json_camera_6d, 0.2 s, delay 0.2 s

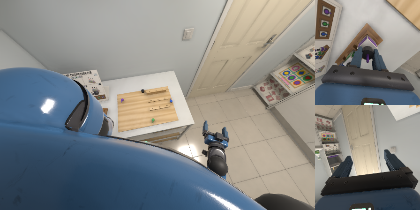R 331 125 608, 35 -60 72, -93 -32 18, 94. L -526 22 882, 0 48 88, 52 75 -41, 32. Base. Camera 908, 0 -48 -88
{"right": {"position": [0.331, 0.125, 0.608], "rotation": [-0.126, 0.733, 0.668, -0.930, -0.322, 0.178], "gripper": 0.094}, "left": {"position": [-0.526, 0.022, 0.882], "rotation": [0.853, -0.457, 0.253, 0.523, 0.748, -0.410], "gripper": 0.032}, "base": [0.000, 0.000, 0.000]}

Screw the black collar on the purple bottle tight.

{"right": {"position": [0.331, 0.125, 0.608], "rotation": [-0.126, 0.733, 0.668, -0.930, -0.322, 0.178], "gripper": 0.094}, "left": {"position": [-0.525, 0.022, 0.882], "rotation": [0.965, 0.228, -0.129, -0.262, 0.847, -0.464], "gripper": 0.027}, "base": [0.000, 0.000, 0.000]}
